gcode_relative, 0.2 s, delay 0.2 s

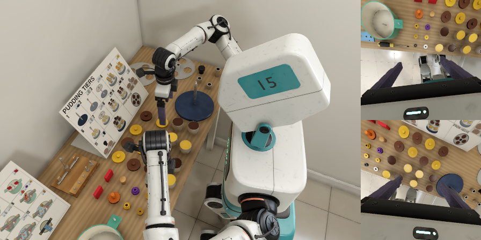R 397 -190 241, 0 0 -100, 0 -100 0, 128. L 346 139 261, 0 0 -100, 0 -100 0, 128. Base. Camera 225 504 1123, 10 -59 -80, -99 -17 1

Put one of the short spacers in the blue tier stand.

M100 (base) -0.3 0.0 -4.8
